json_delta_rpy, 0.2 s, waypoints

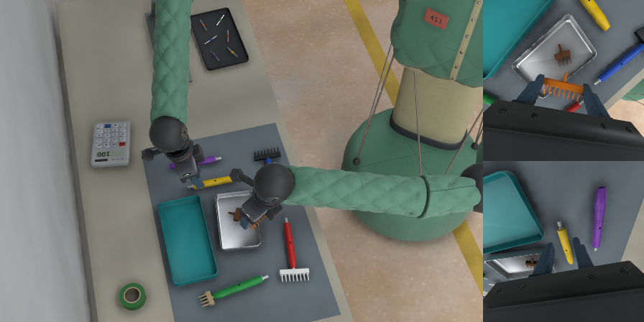R 812 -445 51, -16 21 -97, -79 -62 0, 36. L 854 -257 65, -8 -24 -97, -95 33 0, 71. Camera 1620 117 1555, -49 -26 -83, -44 90 -2

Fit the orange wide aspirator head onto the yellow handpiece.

{"right": {"position": {"x": 0.2, "y": 0.0, "z": -10.2}, "rotation": {"roll": -0.3, "pitch": 0.0, "yaw": 0.0}}, "left": {"position": {"x": -0.2, "y": 0.8, "z": -0.4}, "rotation": {"roll": 0.0, "pitch": 0.0, "yaw": -0.4}, "grip": 0.56}}
